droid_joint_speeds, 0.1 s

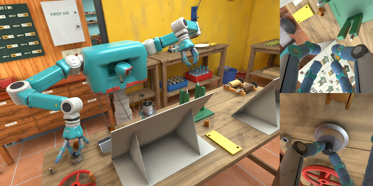R joints 51 72 -58 111 60 -84 7, 465 -402 842, 23 -24 -94, 72 69 0, 13, tips 0 -12 123, 93 0 111, 0 15 123, -93 0 111. L joints 91 78 -60 119 -93 87 -103, 473 280 1101, 47 0 -88, -85 -25 -46, 27, tips 0 20 123, 21 0 123, 0 -20 123, -20 0 123. Torso joints 409. Base. Camera 1095 -339 1358, -82 38 -43, 47 88 -11

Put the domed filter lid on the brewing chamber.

[0.00, 0.00, 0.00, 0.00, 0.00, 0.00, 0.00, 1.00, 0.000, 0.000, 0.000, -0.018, 0.000, 0.019, 0.000, 0.000, 0.000, 0.018, 0.000, 0.019, 0.00, 0.00, 0.00, 0.00, 0.00, 0.00, 0.00, 0.79, 0.000, 0.000, 0.000, 0.000, 0.000, 0.000, 0.000, 0.000, 0.000, 0.000, 0.000, 0.000, 0.000, 0.000, 0.000, 0.00]
